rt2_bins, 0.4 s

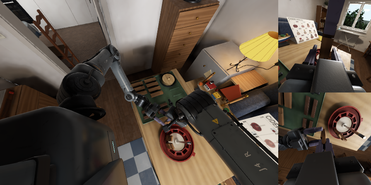R 379 89 286, 0 0 -100, 53 -85 0, 11. L 372 102 219, 52 -85 0, -85 -52 0, 50. Base. Camera 180 59 825, 14 42 -90, 95 -32 0

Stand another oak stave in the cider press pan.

0 121 101 119 129 129 163 255 119 175 120 158 147 152 128 128 128 128
